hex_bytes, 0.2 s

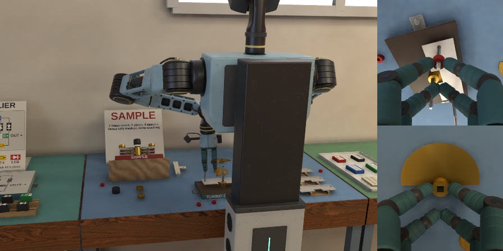R 273 647 1888, -8 100 1, -11 0 -99, 16, tips 19 -16 131, 19 17 131, -19 7 127, -19 -6 128. L 92 574 1521, 9 100 -1, 6 0 100, 10, tips 18 11 130, 19 -15 131, -19 -6 129, -19 6 129. Base. Camera 666, 0 26 96, 100 -2 0

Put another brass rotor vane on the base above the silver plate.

800800800800800800FBF8008008008008008008008008008008008007FD7FF823800800800FFF800800800800800800800800800800800800800800800
